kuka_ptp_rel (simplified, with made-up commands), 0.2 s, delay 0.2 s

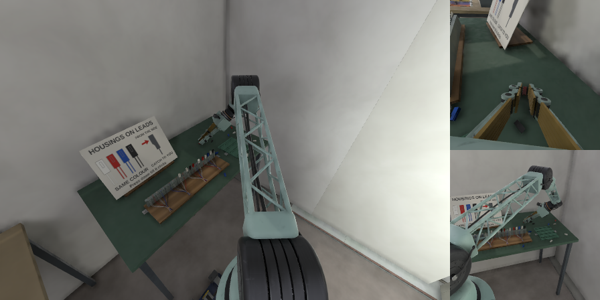R joints 48 76 55 48 76 -132, 838 -548 29, 38 65 -66, 87 -50 0, 19. Torso joints 181. Camera 35 146 820, 49 -58 -64, -76 -64 0

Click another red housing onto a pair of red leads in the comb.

PTP_REL {A1 0.28, A2 0.80, A3 -0.94, A4 0.79, A5 1.20, A6 -0.31}
